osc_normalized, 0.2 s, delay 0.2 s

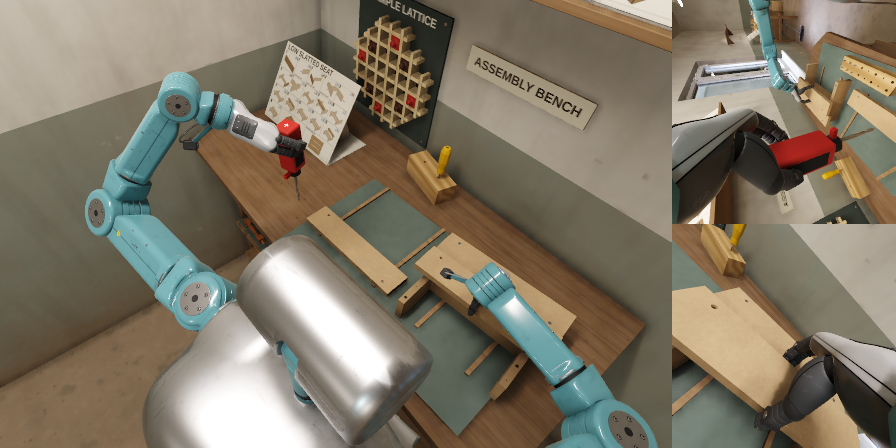R 555 -71 127, 0 0 -100, 100 -5 0, 78, tips 15 -2 125, 23 91 125, 7 91 125. L 379 383 451, 79 5 -62, -7 100 0, 36, tips 16 -21 124, 24 -72 126, 6 -71 125. Base. Camera -25 -134 959, 47 44 -77, 69 -73 0

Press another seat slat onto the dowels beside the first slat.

[0.002, 0.000, 0.068, 0.000, 0.000, 0.000, -0.77, 0.003, -0.007, 0.000, 0.000, 0.013, 0.000, 0.000, 0.013, 0.000, 0.000, 0.000, 0.000, 0.000, 0.000, 0.000, 0.58, 0.000, 0.000, 0.000, 0.000, 0.000, 0.000, 0.000, 0.000, 0.000, 0.000, 0.000, 0.000]
